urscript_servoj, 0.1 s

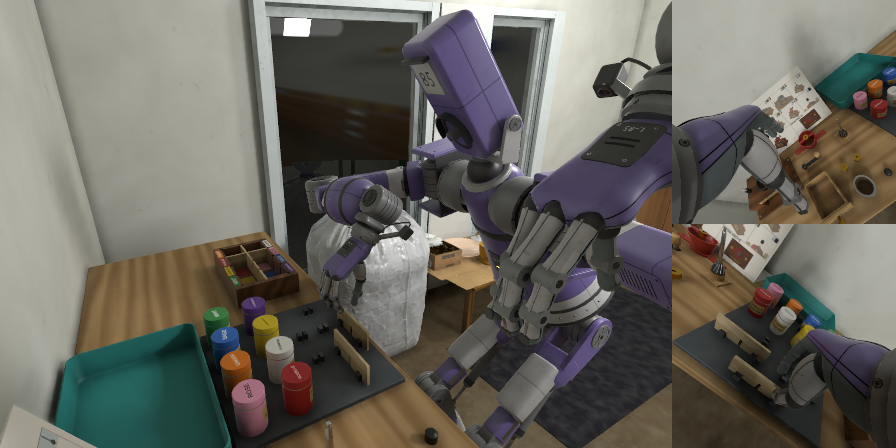R joints 113 34 -79 136 49 -98 84, 430 -24 77, 0 0 -100, 98 20 0, 24, tips 15 27 124, 21 66 125, 4 67 125, -13 66 121. L joints 125 72 -30 93 80 -116 13, 436 442 359, 0 0 -100, -100 0 0, 96, tips 15 12 123, 21 -106 124, 4 -106 125, -13 -107 122. Torso joints 307. Base. Camera 700 628 528, -34 -87 -36, -93 37 -3
servoj([1.9697, 0.5908, -1.3816, 2.3779, 0.8622, -1.7089, 1.4658]) # right
rq_move(190) # right
set_thumb([0.015, 0.027, 0.124]) # right
set_index([0.021, 0.066, 0.125]) # right
set_middle([0.004, 0.067, 0.125]) # right
set_ring([-0.013, 0.066, 0.121]) # right
servoj([2.1891, 1.2614, -0.5242, 1.6160, 1.3943, -2.0178, 0.2192]) # left
rq_move(0) # left
set_thumb([0.015, 0.012, 0.123]) # left
set_index([0.021, -0.106, 0.124]) # left
set_middle([0.004, -0.106, 0.125]) # left
set_ring([-0.013, -0.107, 0.122]) # left
set_torso([0.307])
set_base([0.000, 0.000, 0.0000])

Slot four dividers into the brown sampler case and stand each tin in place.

servoj([1.9369, 0.6033, -1.4044, 2.3814, 0.8152, -1.6861, 1.4669]) # right
rq_move(191) # right
set_middle([0.004, 0.066, 0.125]) # right
